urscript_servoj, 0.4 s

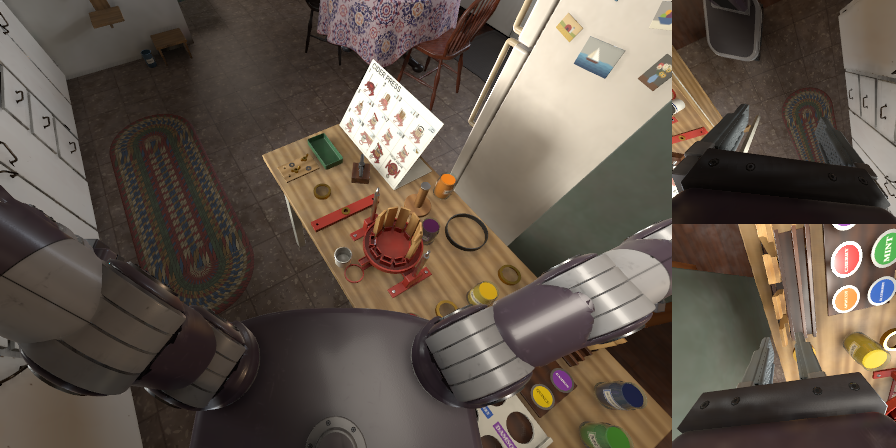R joints 67 71 10 55 -1 44 -94, 261 -673 171, -1 0 -100, -46 89 0, 32. L joints 59 4 23 121 0 32 -59, 211 435 372, 0 0 -100, 1 100 0, 94. Torso joints 901. Base. Camera 8 -2 960, 50 0 -87, -1 -100 0
servoj([1.1756, 1.2340, 0.1823, 0.9646, -0.0093, 0.7617, -1.6453]) # right
rq_move(169) # right
servoj([1.0218, 0.0779, 0.4046, 2.1048, -0.0082, 0.5524, -1.0244]) # left
rq_move(0) # left
set_torso([0.901])
set_base([0.000, 0.000, 0.0000])

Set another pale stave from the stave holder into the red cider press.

servoj([1.1797, 1.2805, 0.1811, 0.9327, 0.0022, 0.7459, -1.6576]) # right
set_base([0.000, 0.000, -0.0001])
